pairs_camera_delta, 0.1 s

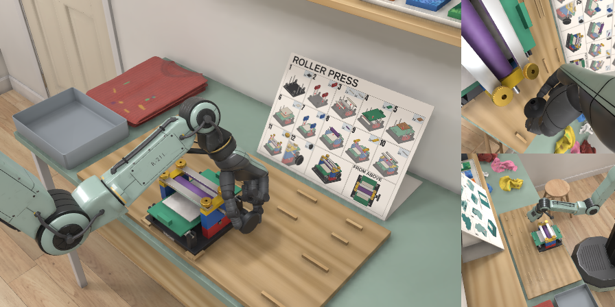R 37 143 1175, 16 99 -4, 65 -7 76, 32, tips 20 21 149, 20 91 150, 8 54 75, -14 51 67. Base. Camera 965, -4 -78 -62

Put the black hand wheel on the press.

position x=-20 y=-1 z=+12 rotation rx=-5.0 ry=-1.5 rz=-2.6 grip=-15 thumb thumb_x=+1 thumb_y=+13 thumb_z=-2 index index_x=+1 index_y=-12 index_z=-2 middle middle_x=+0 middle_y=-1 middle_z=+1 ring ring_x=+0 ring_y=-1 ring_z=+1
